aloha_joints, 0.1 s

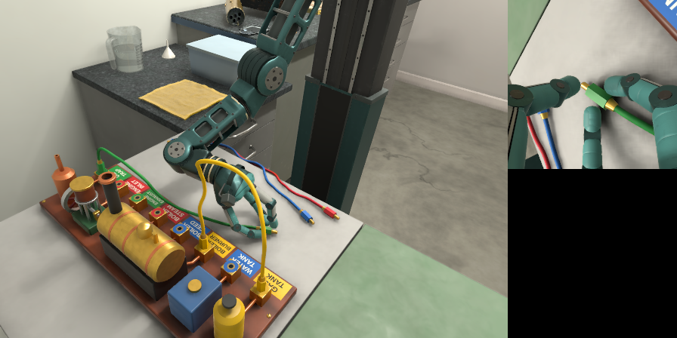R joints 9 23 39 71 -111 58, 392 142 25, -23 66 -72, 23 -68 -70, 29, tips 0 -23 153, 19 11 152, -20 11 152. Torso joints 833. Base. Camera 806 468 581, -59 -53 -61, -69 72 5
[0.153, 0.410, 0.687, 1.242, -1.944, 1.013, 0.19, 0.000, -0.023, 0.153, 0.019, 0.011, 0.152, -0.020, 0.011, 0.152, 0.833, 0.000, 0.000, 0.000]

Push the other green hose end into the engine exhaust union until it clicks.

[0.154, 0.427, 0.635, 1.227, -1.932, 0.977, 0.19, 0.000, -0.023, 0.152, 0.019, 0.012, 0.152, -0.020, 0.011, 0.152, 0.833, 0.000, 0.000, 0.000]
